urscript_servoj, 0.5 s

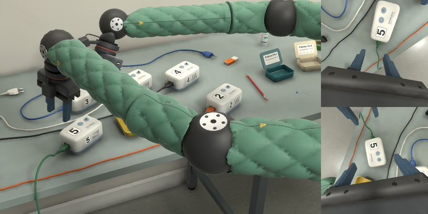R joints 81 15 -77 52 -80 67 -45, 1070 21 145, 14 55 -82, 97 -25 0, 101. L joints 87 16 -83 45 80 -83 -76, 1101 148 151, 15 -3 -99, -96 24 -15, 48. Torso joints 631. Camera 439 1069 927, 30 -77 -57, -93 -37 0
servoj([1.4207, 0.2663, -1.3402, 0.9002, -1.3962, 1.1700, -0.7890]) # right
rq_move(21) # right
servoj([1.5131, 0.2865, -1.4406, 0.7892, 1.4035, -1.4542, -1.3211]) # left
rq_move(144) # left
set_torso([0.631])

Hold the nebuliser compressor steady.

servoj([1.4272, 0.2695, -1.3376, 0.9035, -1.3937, 1.1780, -0.7857]) # right
servoj([1.5190, 0.2870, -1.4359, 0.7921, 1.4033, -1.4645, -1.3196]) # left
